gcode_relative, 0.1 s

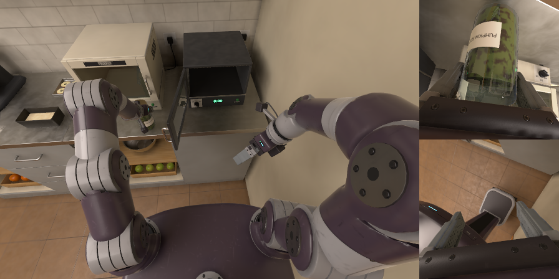R 284 -154 291, 9 41 -91, 55 -78 -29, 94. L 653 286 138, 69 12 -71, -17 99 0, 87. Camera 15 -5 780, 56 -5 -83, -8 -100 0

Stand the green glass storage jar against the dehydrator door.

T2 G91 G1 X-1.4 Y-0.3 Z0.3 A0.0 B0.0 C0.0 S70.0
